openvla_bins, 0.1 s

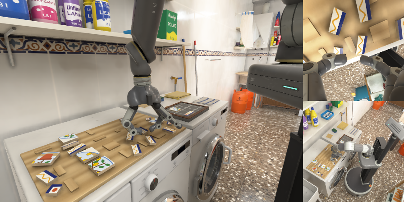R -21 113 562, 5 96 28, 93 -15 35, 27, tips 0 -26 158, 30 125 157, 0 24 160, -30 122 159. Base. Camera 324, -1 -96 -27

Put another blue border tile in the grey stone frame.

122 135 122 127 131 130 46 128 128 128 128 128 128 128 128 128 128 128 128 128 128 128
